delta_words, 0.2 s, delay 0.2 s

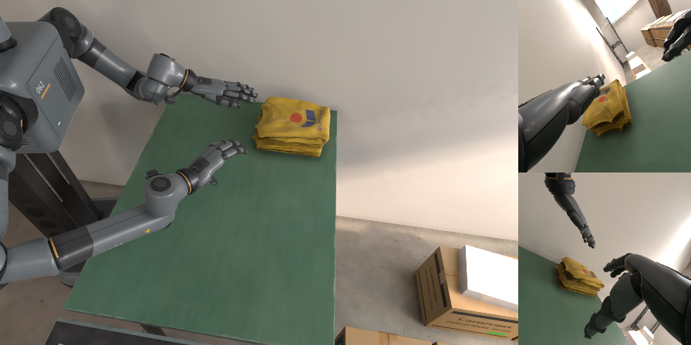R -84 699 595, 45 76 47, 51 -65 56, 96, tips 16 -13 122, 29 106 123, 6 107 125, -18 107 121. L -95 686 793, 31 95 2, -94 31 -12, 28, tips 58 -103 74, 33 -142 97, 6 -152 101, -22 -144 97. Base. Camera 858, 1 78 63, 100 -2 0

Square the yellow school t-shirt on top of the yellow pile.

done
